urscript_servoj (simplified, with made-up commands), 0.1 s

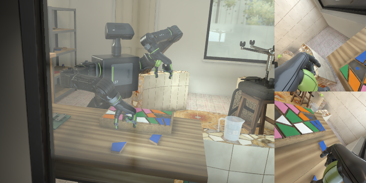R joints 95 43 -91 55 125 -79 -66, 586 -276 78, -1 1 -100, 25 97 0, 47, tips 14 4 124, 15 89 126, 6 44 74, -10 40 66, -21 39 60. L joints 141 18 -107 105 104 -100 117, 416 79 244, 1 1 -100, -74 -67 -1, 40, tips 15 -9 124, 15 -84 125, 6 -43 74, -10 -40 66, -21 -40 59. Torso joints 321. Base. Camera 1501 -879 559, -78 56 -28, 57 82 5
right: servoj([1.6608, 0.7533, -1.5802, 0.9616, 2.1830, -1.3704, -1.1443])
right: rq_move(130)
right: set_thumb([0.014, 0.004, 0.124])
right: set_index([0.015, 0.089, 0.126])
right: set_middle([0.006, 0.044, 0.074])
right: set_ring([-0.010, 0.040, 0.066])
right: set_little([-0.021, 0.039, 0.060])
left: servoj([2.4637, 0.3143, -1.8668, 1.8254, 1.8141, -1.7405, 2.0441])
left: rq_move(148)
left: set_thumb([0.015, -0.009, 0.124])
left: set_index([0.015, -0.084, 0.125])
left: set_middle([0.006, -0.043, 0.074])
left: set_ring([-0.010, -0.040, 0.066])
left: set_little([-0.021, -0.040, 0.059])
set_torso([0.321])
set_base([0.000, 0.000, 0.0000])

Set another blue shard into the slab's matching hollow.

right: servoj([1.6440, 0.8096, -1.6157, 0.9455, 2.1266, -1.1970, -0.9620])
right: set_thumb([0.014, 0.005, 0.124])
right: set_middle([0.007, 0.044, 0.073])
left: servoj([2.4643, 0.3146, -1.8665, 1.8242, 1.8143, -1.7413, 2.0428])
left: rq_move(147)
left: set_thumb([0.015, -0.008, 0.124])
left: set_index([0.015, -0.085, 0.125])
left: set_ring([-0.010, -0.041, 0.065])
left: set_little([-0.021, -0.039, 0.059])
set_base([0.000, 0.000, 0.0002])
